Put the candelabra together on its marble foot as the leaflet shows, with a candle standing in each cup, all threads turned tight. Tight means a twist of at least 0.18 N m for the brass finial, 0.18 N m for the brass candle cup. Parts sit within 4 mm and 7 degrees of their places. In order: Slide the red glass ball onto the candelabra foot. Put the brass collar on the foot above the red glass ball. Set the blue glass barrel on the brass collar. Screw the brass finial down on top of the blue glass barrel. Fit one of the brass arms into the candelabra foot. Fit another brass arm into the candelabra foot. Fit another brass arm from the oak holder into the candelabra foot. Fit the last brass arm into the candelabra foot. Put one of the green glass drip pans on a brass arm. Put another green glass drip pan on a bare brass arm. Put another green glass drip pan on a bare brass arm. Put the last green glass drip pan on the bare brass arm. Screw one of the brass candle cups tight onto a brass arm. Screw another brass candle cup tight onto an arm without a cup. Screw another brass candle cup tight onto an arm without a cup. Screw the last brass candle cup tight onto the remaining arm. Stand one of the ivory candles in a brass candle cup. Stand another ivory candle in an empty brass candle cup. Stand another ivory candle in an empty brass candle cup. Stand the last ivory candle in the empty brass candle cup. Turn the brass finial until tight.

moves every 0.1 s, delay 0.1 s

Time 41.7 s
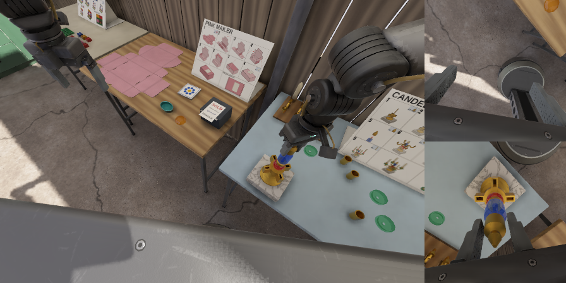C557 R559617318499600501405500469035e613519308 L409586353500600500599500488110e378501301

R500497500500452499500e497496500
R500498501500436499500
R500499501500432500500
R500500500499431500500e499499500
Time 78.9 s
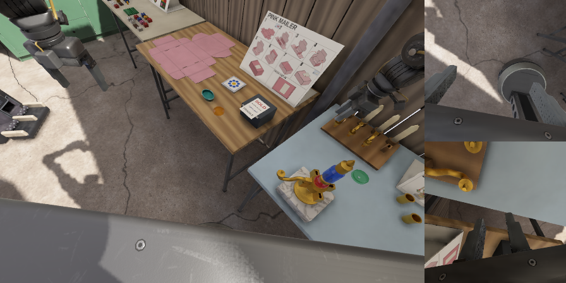C557 R623629366478597514445500416031e637550295 L409586353500600500599500488110e377501302

R521501515504558502500e514510484
R521501514505558502500e510508487
R522502513504557501500
R523504512504558500500
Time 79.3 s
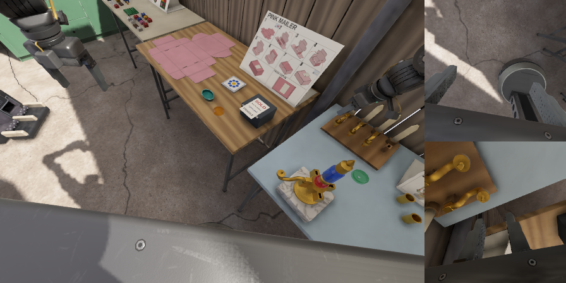C557 R631630371493595531403501478031e641554290 L409586353500600500599500488110e377501302

R522506511504558499500
R521508510505557499500
R519509508504555498500
R514511504503545498500e478506523
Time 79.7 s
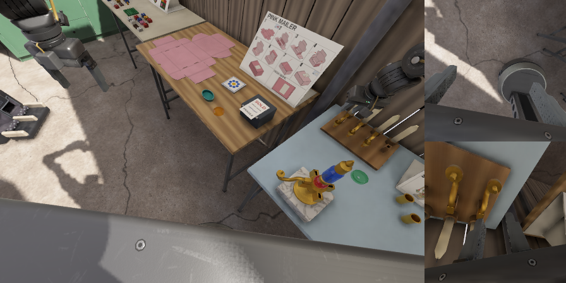C557 R640633375519593531414500551031e636558296 L409587353500600500599500488110e377501302

R508509502502533498500
R504505499501519498500
R501502499
hold
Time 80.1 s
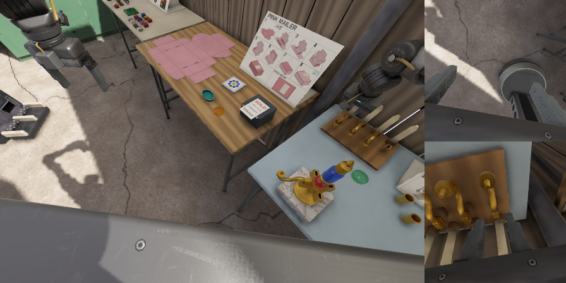C557 R643635376532592523440500580031e630559302 L409587353500600500599500488110e378501302

hold
hold
R505508504
R510516507
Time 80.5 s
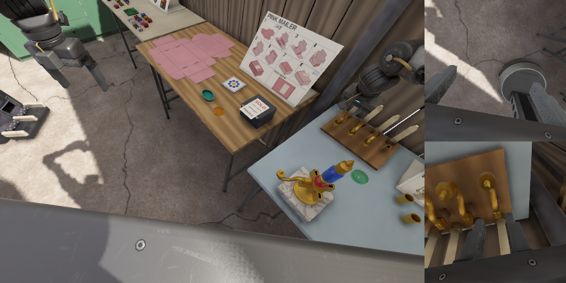C557 R643636376532592523440501580031e630560302 L409587353500600500599500488110e377501302

R513522509
R513522510
R513522510
R512521510
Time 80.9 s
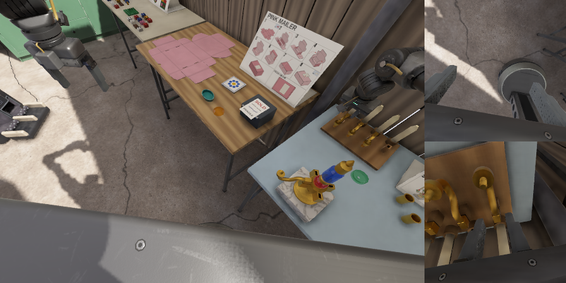C557 R648644379532592523440501580031e625565306 L409587353500600500599500488110e377501302

R510516508501500500500
R507512506501500500469
R504506503
hold
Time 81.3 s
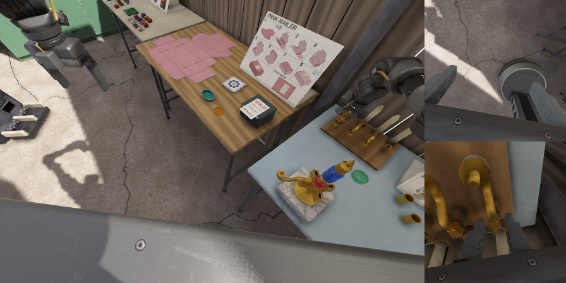C557 R652650382532592523440500580027e620568309 L409587353500600500599500488110e377501302

R500500500500500500500
hold
hold
hold
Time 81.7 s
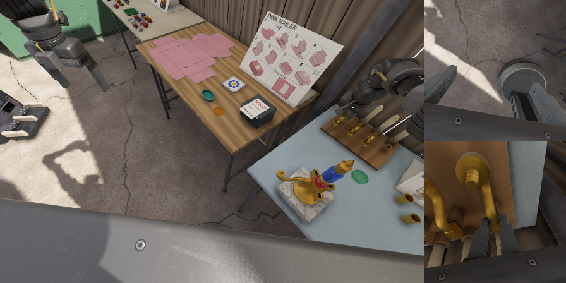C557 R652650382532592523440500580014e620568309 L409587353500600500599500488110e377501302

hold
R500493500
R500485500
R500476500
R499472499500498500500
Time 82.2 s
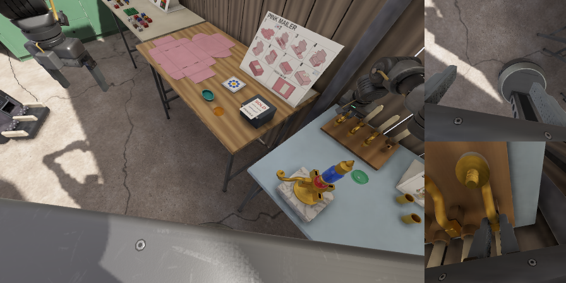C557 R652647382532592523440500580014e621566308 L409587353500600500599500488110e377501302

R493471495500485500500
R486471489500469500500
R478475479500456501500e551479454
R471478472499450501500
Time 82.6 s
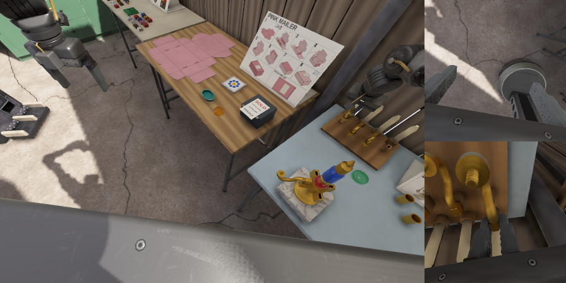C557 R648636380526592531422501563014e635559297 L409587353500600500599500488110e378501301

R465484467499448501500
R463486467499447501500
R462489466499446501500
R463490464499445501500
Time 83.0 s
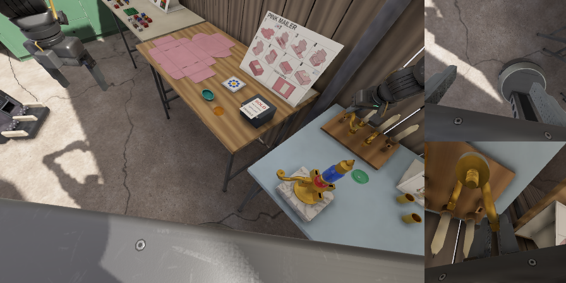C557 R636629369501592539400501500014e647554281 L409586353500600500599500488110e378501302

R463490463499446501500
R464490462499446500500e508490486
R464491461499446500500e505487492
R464492461499446500500
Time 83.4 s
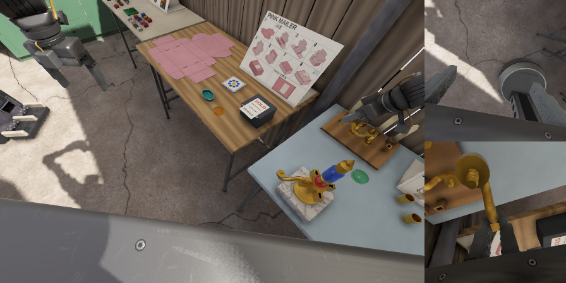C557 R622626354476592530424501435014e651551274 L409586353500600500599500488110e377501302

R465492461499447500500
R466491461499447500500
R467491459499446500500
R468491459499446500500e489478517
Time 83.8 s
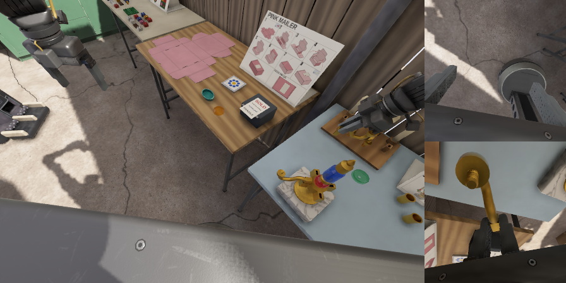C557 R609623340463593507482501402014e650547276 L409586353500600500599500488110e377501301

R469491460499446500500e486470520
R469490460499446500500e482468523
R470491461500446500500e479468524
R472491461500447500500e476471525
